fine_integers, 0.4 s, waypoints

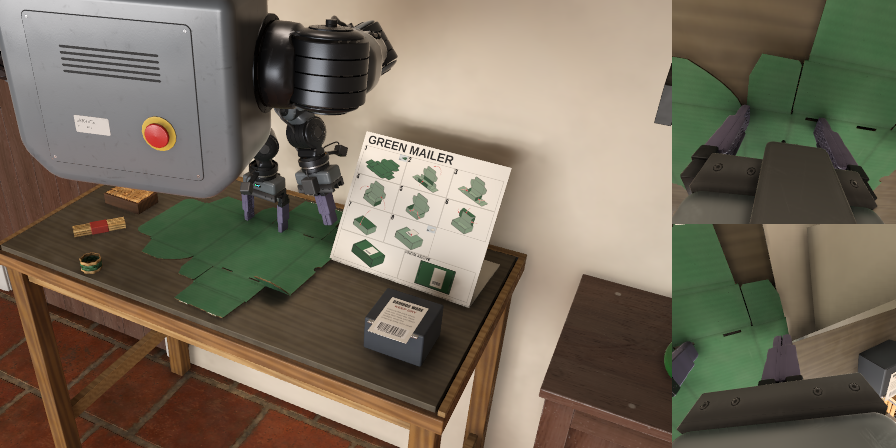R 503 -138 100, -9 -29 -95, -28 -91 31, 0. L 565 39 30, 0 -1 -100, -32 -95 1, 93. Base. Camera -844 -468 927, 83 19 -52, 24 -97 2
50312,-13795,10017,27999,-4284,-654,11,56534,3902,3047,30906,-5055,20,9331,0,0,0

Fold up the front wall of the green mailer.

49774,-14958,10017,28018,-4300,-676,0,55808,4341,1447,31032,-4776,169,9400,-6,12,-1
